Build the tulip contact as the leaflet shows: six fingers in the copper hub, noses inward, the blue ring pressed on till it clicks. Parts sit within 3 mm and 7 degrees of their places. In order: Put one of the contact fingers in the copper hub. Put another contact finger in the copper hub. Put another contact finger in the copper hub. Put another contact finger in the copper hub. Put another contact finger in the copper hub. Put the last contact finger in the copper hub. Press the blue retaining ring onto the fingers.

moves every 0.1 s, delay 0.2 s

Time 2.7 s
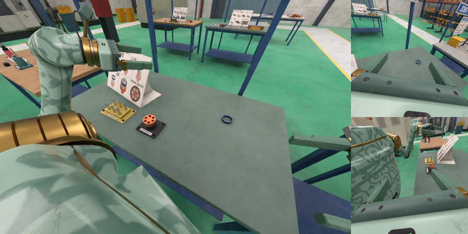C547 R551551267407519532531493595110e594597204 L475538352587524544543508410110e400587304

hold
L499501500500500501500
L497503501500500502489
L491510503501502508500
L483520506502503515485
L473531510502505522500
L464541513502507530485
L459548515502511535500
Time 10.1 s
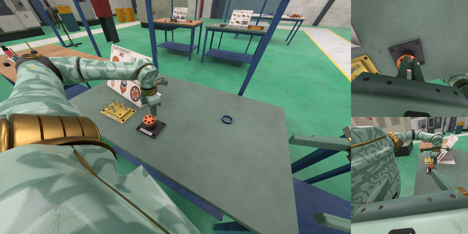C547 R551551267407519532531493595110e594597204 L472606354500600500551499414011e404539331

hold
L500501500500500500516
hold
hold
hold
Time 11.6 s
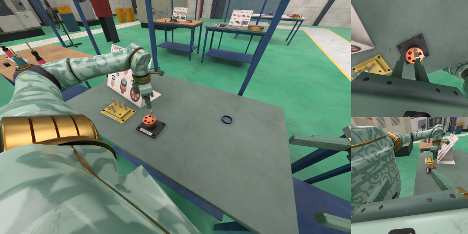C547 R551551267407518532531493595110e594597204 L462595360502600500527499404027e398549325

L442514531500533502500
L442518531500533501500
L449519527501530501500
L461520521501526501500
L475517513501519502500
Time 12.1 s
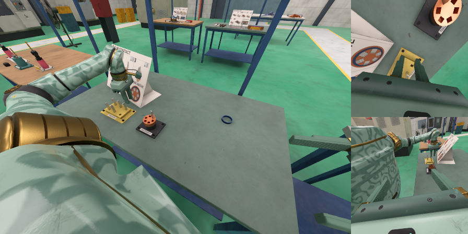C547 R551551267407519532531493595110e594597204 L433602376502600499467500406027e393556317

L489513506501509502500
L497508502501503501500
L499504500
hold
hold
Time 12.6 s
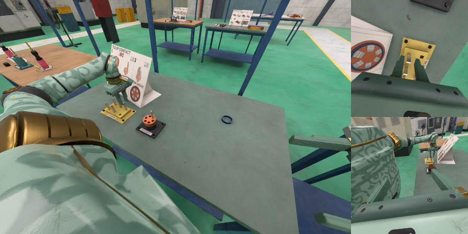C547 R551551267407519532531493595110e594597204 L426609380501600500450500413027e392556316

L500500500
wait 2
L500503500
L500508500
L500513500
L500516500
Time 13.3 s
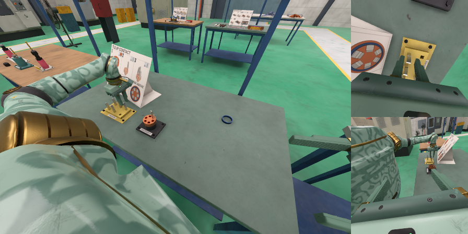C547 R551551267407519532531493595110e594597204 L426610380500600500450500413027e393556316

L500514500
L500510499
hold
hold
L499500500500500500473
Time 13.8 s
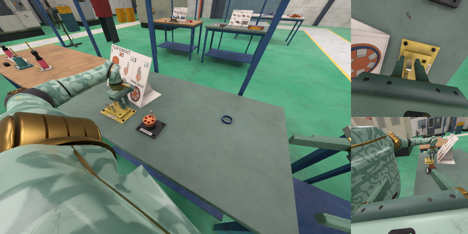C547 R551551267407519532531493595110e594597204 L426617380500600500450500413027e393558316

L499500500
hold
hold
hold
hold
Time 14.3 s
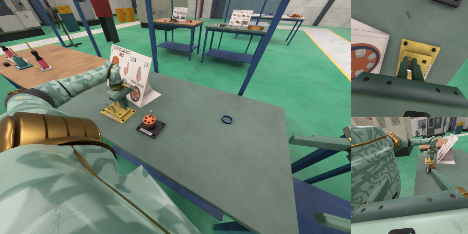C547 R551551267407519532531493595110e594597204 L426617380500600500450500413011e393558316

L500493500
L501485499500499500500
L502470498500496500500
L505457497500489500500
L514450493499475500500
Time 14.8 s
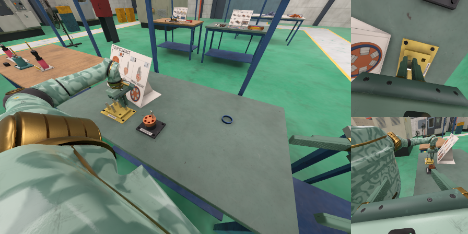C547 R551551267407519532531493595110e594597204 L426610380501600500453500412013e392556316

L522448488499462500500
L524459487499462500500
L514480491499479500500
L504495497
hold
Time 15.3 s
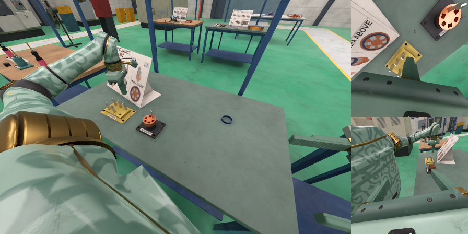C547 R551551267407518532531493595110e594597204 L435589375501600500503500400000e393552319

hold
L499499500500501500527
L496500502500507500500
L491502504500515500500
L485507507500525500500
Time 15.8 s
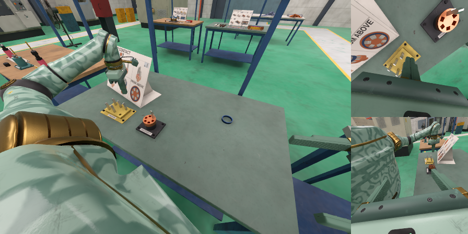C547 R551551267407519532531493595110e594597204 L434589376501600499495499400027e394552319

L481515510501532500500
L484526509501528500500
L489533506500520500500
L494532503500510500500
L498528500
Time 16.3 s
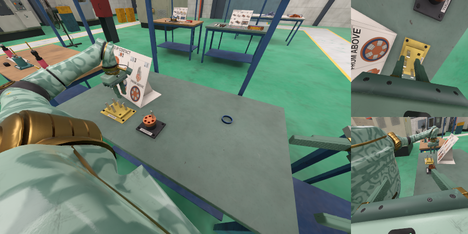C547 R551551267407519532531493595110e594597204 L427600380501600499453500412027e393553317

L500518499501500500500
L500509499
L500503499
hold
L500500500
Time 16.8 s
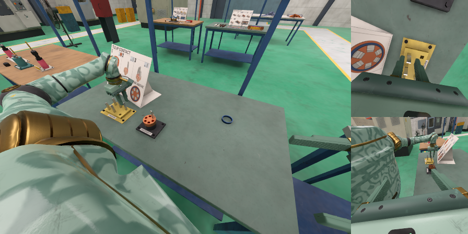C547 R551551267407519532531493595110e594597204 L426609380501600500451500413027e392555316

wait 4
L499503499
L499508499
L500512500
L500515500
L500513500
